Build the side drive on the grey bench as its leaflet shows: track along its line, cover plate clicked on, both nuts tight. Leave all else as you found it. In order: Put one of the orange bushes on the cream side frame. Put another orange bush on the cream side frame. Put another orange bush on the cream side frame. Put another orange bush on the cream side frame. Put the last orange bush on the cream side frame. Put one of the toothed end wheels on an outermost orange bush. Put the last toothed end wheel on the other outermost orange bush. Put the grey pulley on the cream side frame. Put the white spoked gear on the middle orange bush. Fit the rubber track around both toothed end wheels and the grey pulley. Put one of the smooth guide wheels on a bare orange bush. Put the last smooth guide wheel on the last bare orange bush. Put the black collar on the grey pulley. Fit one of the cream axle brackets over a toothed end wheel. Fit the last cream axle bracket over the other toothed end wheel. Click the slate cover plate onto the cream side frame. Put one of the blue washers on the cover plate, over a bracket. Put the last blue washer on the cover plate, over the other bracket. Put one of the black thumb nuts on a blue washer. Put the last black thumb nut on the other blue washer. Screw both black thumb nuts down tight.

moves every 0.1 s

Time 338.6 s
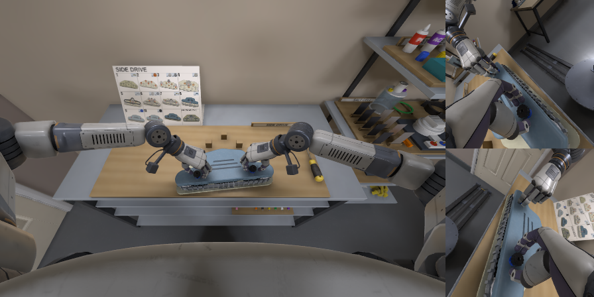C555 R531643327501600500401501510034t515522624i523571626m506572625r490540566l479539560e622582281 L476643322499600500401499510034t515478624i524429625m506428625r490461564l479461559e385564296 E500554

R500500500499462501500 L500499499500462500500r500499501e486497486
R500500500499463501500 L501500498500464499500r500499501e486515481
R499499500500463500500 L501500499500464499500r500499501e488533476
R499500500500460500500 L500500500500460500500e491548471
R499500500500456500500 L499500501501455500500
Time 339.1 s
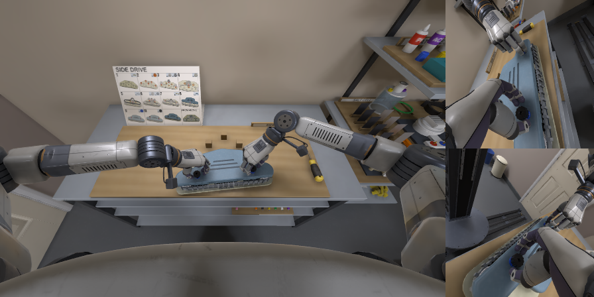C555 R531643327500600500416500446034t515522624i523571626m506572625r490540566l479539560e613583292 L477643321499600499415499448034t515478624i524429625m506428625r490460566l479461559e379574287 E500554

R500500500500451500500 L498500502501450500500
R500500501500447500500e462495532 L500500502501447500500
R501501501500445500500e461490532 L501500502501445500500
R500500501500445499500 L501500501501444500500
R500500500500458499500 L500500500501457501500
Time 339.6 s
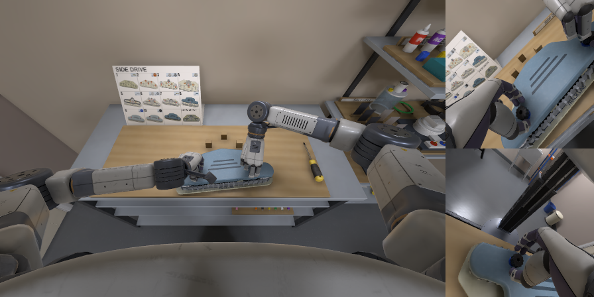C555 R531642327500600500490500401034t515522624i523571626m506572625r490540566l479539560e596580306 L476642322501600500489500401034t515478624i524429625m506428625r490460566l479461559e388594284 E500554

R500500500500479499500 L500500499500478501500
hold
hold
R500501500500500500500
hold
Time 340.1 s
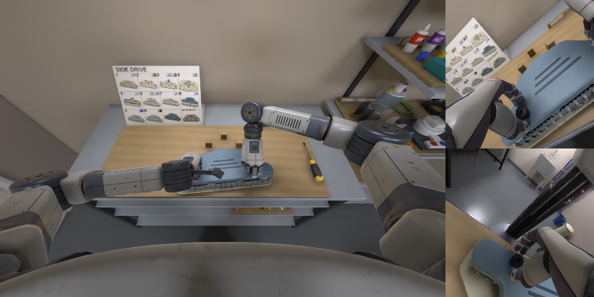C555 R531643327500600500500500400034t515522624i523571626m506572625r490540566l479539560e592580308 L476642322500600500500500400034t515478624i524429625m506428625r490460566l479461559e393599286 E500554

hold
hold
R499500500500503500500t500505500i500494500m500495500 L500501500500503500500t500496500i500504500m500505500
R499500500501509500500 L500501500500508500500
R500500500501526500500i500494500m500495500e518500490 L499501500500526500500t500496500i500504500m500505500
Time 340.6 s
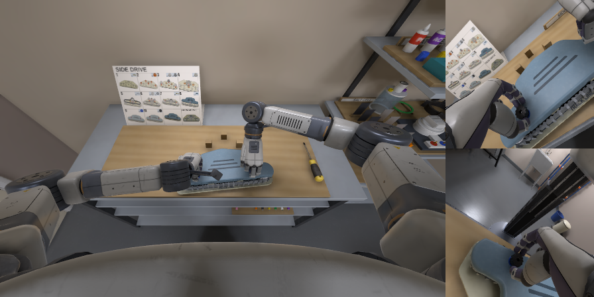C555 R531643327500600500492500400026t515526624i524566626m506567625r490540566l479539560e593580308 L476643321500600500491500400028t515475624i524432625m506433625r490460566l479461559e392598285 E500554

R500500500501543500500t500499500i500494500m500494500 L500501499500543500500t500499500i500504500m500505500
R501500500500553501500i500494500 L499500499500554500500t500501500i500504500m500505500
R500500500500555501500i500499500m500494500e540504470 L499500500499556500500i500504500m500505500
R500500501500551501500t501505499i500497499m500498499 L500499500499551499500i500504500m500499500
R500500501500546501500t501512498i499495498m500495497r500501498l500501498 L501499500499545499500t500496500i500501500m500502499e493465512
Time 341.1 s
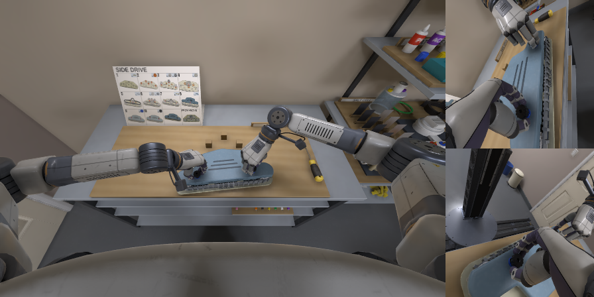C555 R530643327500600500419500442023t515525624i524563626m507564626r490540566l479539560e609582296 L476643321499600500418499443025t516476624i524436626m506436626r490460566l479461559e379581283 E500554

R501500501500542500500t502517496i498491497m499492496r500500497l501500497 L500500499500542499500t500490498i499504499m500505498r500500498l500499499
R501499500501540500500t502517496i498491497m499491496l501500497 L500499500500540499500t500487497i499505498m500507497r500500497l500500497
R500499500501539500500r500500497l501500497e522494478 L500499500500539499500t500489497m500506498l501500497
R500500500501540501500t502515496r500500497 L500499501499540500500t500489497i499506498m500507497r500500497l501500497
R500500500500543501500l500500498 L501499500499543500500t500488497i499507498r500500497
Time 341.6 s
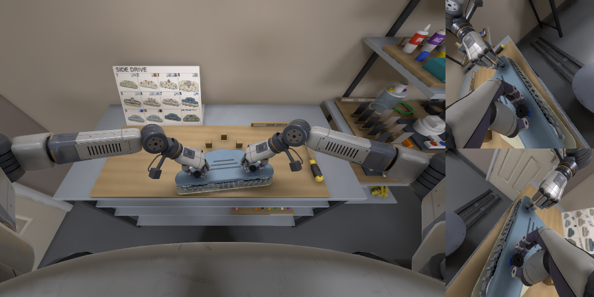C555 R531643327500600500400500508020t515527624i524562626m506564625r490540561l479539555e621580285 L476643321499600500400499508021t517473624i524436625m506437625r490460562l479461556e382570291 E500554

R500500500500545501500r500500497l500500498e511514474 L501499500500546499500t499487497i499508498m500509497l500500498
R500500500500548500500e503535469 L501499500500549499500t499485496i499509498r500500497l500500498
R500500500500550500500r500501497l500501498e493548468 L500499500499550500500t499484496m499509497l500500498
R501500500500553500500 L500499500499553500500r500499497l500499498
R501500500500556500500 L500499501500555500500l500499498e542499530
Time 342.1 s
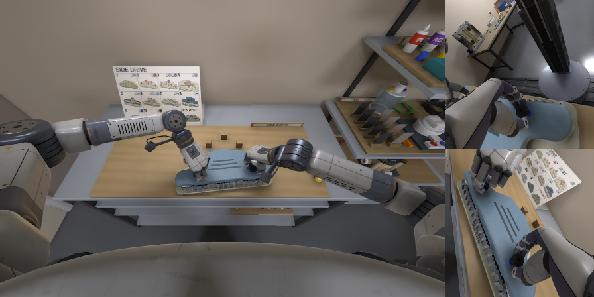C555 R530643327500600500440500580020t514528624i524563625m506564625r490541558l479540553e621595271 L476643321500600500440500580020t517472624i524437626m506437625r491460558l479460553e395573303 E500554

R501500500500557499500r500501499l500501499 L501499501500557500500
R501499500500556499500 L501499501500556501500i498509497r499499499l500499499
R501499499500540500500 L501499501500539501500
R500499499500519499500m500492497r500501499l500501499 L501499501500518501500
R500499499500505499500 L501499500501505501500t498485496r500499499l500499499
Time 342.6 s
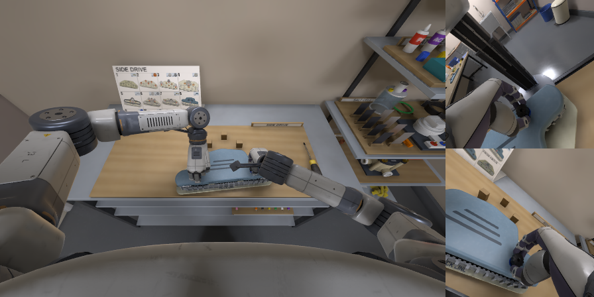C555 R531643327500600500500500600020t515528624i524563626m506564625r490542557l478541551e607611271 L476643321500600499500501600020t517472624i524436626m506437626r490459557l478459551e411572312 E500554

hold
hold
R501499498t502514496m500492497r499501499 L501498501t497486496i499509497r500499500e500496501
R501500498500498499500t501506499i499496499m500497499r500501500 L501498501501498500500t499494499i499504499m500504499e498496500
R501500498500493499500t500499500i500501500m500501500r500499500 L501498501501493500500t500501500i500499500m500499500r500501500e496498499
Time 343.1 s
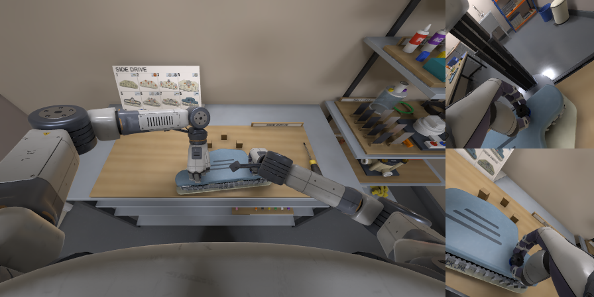C555 R531643327500600500499500600021t515527624i524563626m506565626r490543556l478542551e607611271 L476643321500600500499500600021t517472624i524435626m506436626r490457556l478458551e412571312 E500554

R501499498499486500500t500497500i500502500m500502500r500499500 L501498501501486500500t500503500i500498500m500498500r500501500
R501500499499470500500t500495500i500504500m500504500 L501499501501470500500t500505500i500496500m500496500
R501500499499455500500t500494500i500507499m500506499r500499502l500499501 L501500500501456500500t499506500i499494499m500493499r500501502l500501503e467504481
R501500499500447500500t500497500i499507499m500506499r500499506l501498505 L499500499500447500500t499503500r500501506
R500500500500446501500i500504499m500503499r500499505l500499504 L499500499500446500500t499501500i500497500m500497500r500501505l501502506e460500473
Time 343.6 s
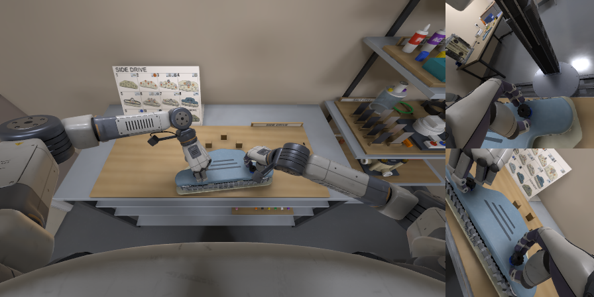C555 R531643326501600500439501579035t515522624i524572625m506572625r490541560l478540554e619599271 L476643322499600501439499579035t516478624i523428625m506428625r490459560l478459553e399573306 E500554

R499500500499447501500i500501500l501498504e517459518 L499500500500447499500t499500500l500501503
R500499501499449501500i500499500m500499500r500500502l501498503e510455528 L500500500500449499500i500501500r500500502
R501499501500451501500r500500502l501499503e502463529 L499501500500451499500i500501500r500500502l500500502
R501500501500453501500r500500502 L499501499501453500500m501500499
R500500500499454501500r500500502 L500500498501455500500r500500502e479503476
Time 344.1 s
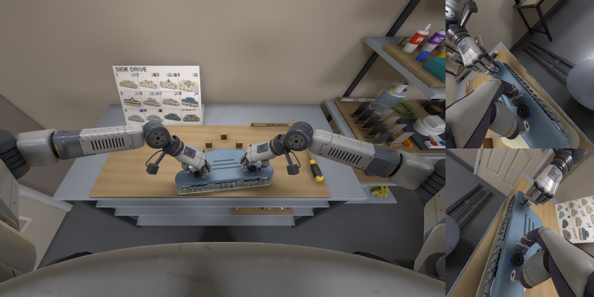C555 R531643327501600500400501506035t515522624i524572625m506571625r490540564l479539558e622582282 L476643322499600501400499506034t515478625i524428625m506429625r490460563l478460557e383570293 E500554

R500500500499456501500r500500502l500500501 L501499498500457499500r500500502l500500502e484519473
R500500500499457501500r500500502l500500501 L501500499500458499500r500500502e488535469
R499500501500455500500l500500501 L500501500500455500500r500500502l501500501e496547467
R499500500500451500500 L499500501501450500500l501501501e504549471
R500500500500447500500 L499500501501446500500
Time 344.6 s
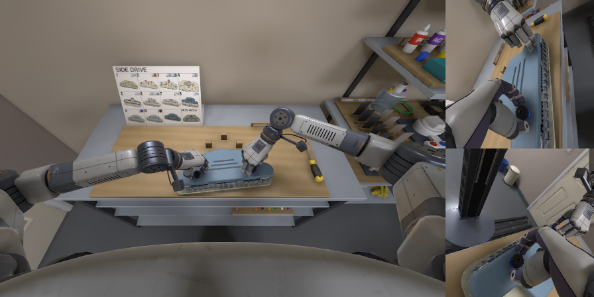C555 R531643327500600500426500433035t515522624i524572625m506571625r490540566l479539559e610583294 L476643321499600500426499433035t515478624i524428625m507429625r490460566l479461560e380587279 E500554

R500500500500445500500e461497532 L500500501501445500500
R500500501500446499500e461491531 L501500501501445500500
R500500501500446499500 L501500501501445500500
R501500501500460499500 L500500500501459500500
R501500500500480499500 L500500500500480501500
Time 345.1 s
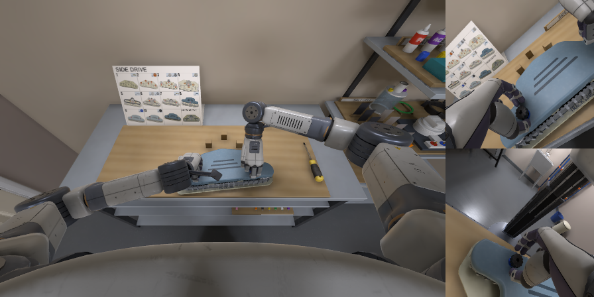C555 R531643327500600500499500400035t515522624i524572625m506571625r490540566l479539559e593581308 L476642321501600501498501400035t515478624i524428625m507429625r490460566l479461560e394607277 E500554

L500500500
R500501500500500500500
hold
L500501500500500500500
hold
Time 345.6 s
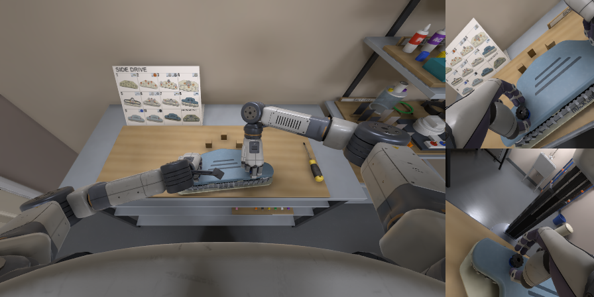C555 R531643327500600500500500400035t515522624i524572625m506571625r490540566l479539559e592581308 L476643322500600501499501400035t515478624i524428625m507429625r490460566l479461560e395608278 E500554

hold
hold
hold
R500500500501503500500t500502500i500499500m500498500 L500500500500503500500t500497500i500503500m500502500
R500500500501508500500t500504500i500496500m500496500 L499501499499509500500t500495500i500505500m500504500
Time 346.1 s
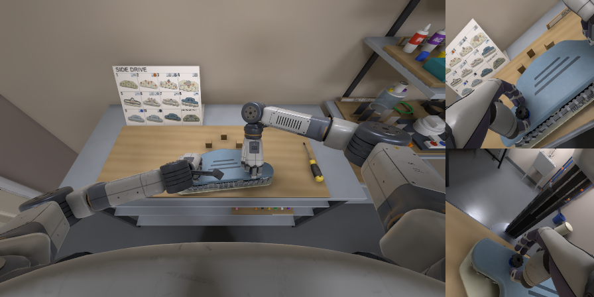C555 R531643327500600500497500400033t515523624i524571625m506570625r490540566l479539559e592581308 L476643321500600501497501400032t515477624i524430625m507430625r490460566l479461560e395608278 E500554

R500500500501525500500t500504500m500496500e517501491 L499501499499526500500t500495500i500505500m500504500
R500500500500543500500t500504500i500496500m500496500 L500500499499543500500t500495500i500505500m500504500
R500500500500554501500t500504500i500496500m500496500 L500499500500553500500t499500500i500505500m500504500e463456498
R501500499500556501500t500499500i500496500m500496500 L500499500500555499500i500505500m500504500
R501500499500552501500i500496500m500496500 L499500501500552499500i500506500m500499500
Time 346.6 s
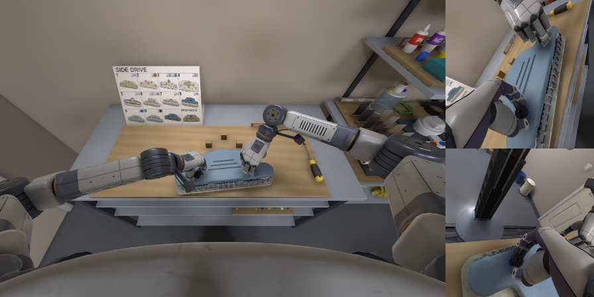C555 R531643327501600501429501430024t514525624i524565625m506565625r490540566l479539559e606582299 L476643321499600500428499430023t516474625i524437626m507435625r490460566l479461560e382592277 E500554

R501500500500548501500i500496500m500501500e534498471 L499500500500549499500t499495499i500502500m500501500e489465514
R500500501500539501500i500496500 L499499501500539499500t500488497i499503498m499504498r500500498l500499498
R500500501500528500500t501503500i500499500m500498499 L499499502500527499500t501481495i499506497m499508497r500500497l501500497
R500500501500520500500t501510498i499497499m500493498r500500498l500501499 L500499502500519499500i498508497l501500497
R500500501501516501500t502516496i499495498m500491497r500500497l501500497 L500499502500516499500r500500497l501500497
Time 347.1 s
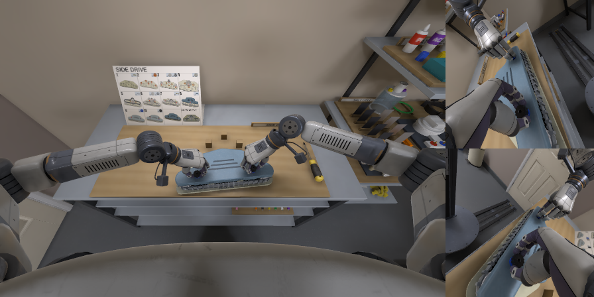C555 R531643327501600500403500477022t515527624i524562625m507565625r490541565l478539559e617581289 L476643321500600500403500477020t518472624i524437625m506436625r490460563l479461557e379581283 E500554

R500500501501515501500t501514496l501501497 L501499502500515500500t498483495r500500497e504494509
R500500501500514500500t501511497r500500497 L501499502500515500500i499509497l500500498
R500500501500514500500t500509498i499496499m499493498r500500497l501500498 L501499502500515500500r500500497l500500498
R500500501500516500500l500500498 L501499502500516500500
R500500501500526500500t500510498r500500497l500500498 L501499502500526500500t497483495r500500497l500499498
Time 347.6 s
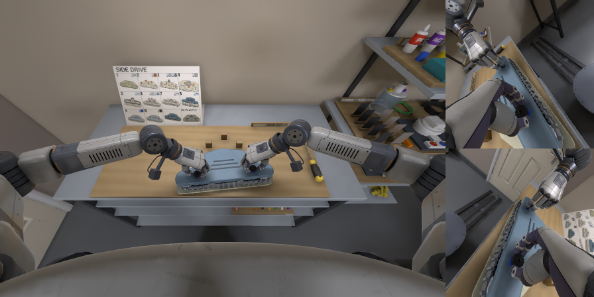C555 R531643327500600500400500504021t515527624i524562625m506565625r490540560l479540555e621581284 L476643321500600500400500503020t518472624i524438625m506436625r491460559l479461554e381580286 E500554

R500500501500537500500l500500498e511506481 L501499502500538500500
R500500501500545500500r500501497l500501498e506524473 L501499502500546500500
R500500501500549500500l500501498e498543467 L501499502500549500500r499499499l500499499
R501501501500552500500l500501498e489548470 L502499502500552500500
R502501501501554500500t501511497i499495498m500492497r499501499 L502499502500554500500
